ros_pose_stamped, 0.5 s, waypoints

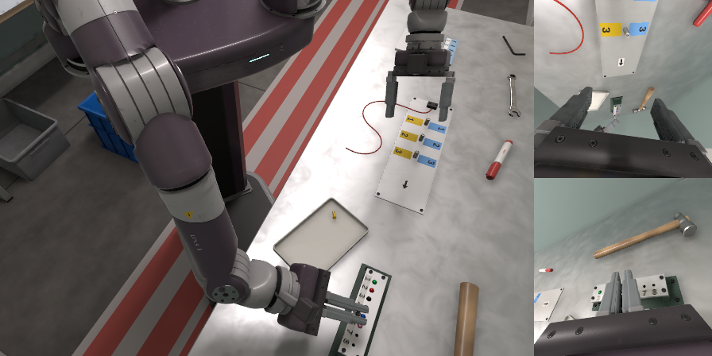R 592 33 87, 52 75 -41, 71 -64 -29, 7. L 318 348 153, 56 -29 -78, 77 54 35, 94. Camera 674 -161 691, -52 25 -82, 44 90 -1
right_pose: {position: {x: 0.5917, y: 0.0333, z: 0.0873}, orientation: {x: -0.796, y: -0.267, z: -0.433, w: 0.327}}
right_gripper: {position: 0.0072}
left_pose: {position: {x: 0.3181, y: 0.3475, z: 0.1526}, orientation: {x: 0.481, y: 0.811, z: 0.019, w: 0.333}}
left_gripper: {position: 0.0940}

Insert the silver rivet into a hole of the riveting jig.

right_pose: {position: {x: 0.6099, y: 0.0237, z: 0.0702}, orientation: {x: -0.633, y: -0.417, z: -0.578, w: 0.301}}
right_gripper: {position: 0.0000}
left_pose: {position: {x: 0.3183, y: 0.3475, z: 0.1525}, orientation: {x: 0.481, y: 0.811, z: 0.019, w: 0.333}}
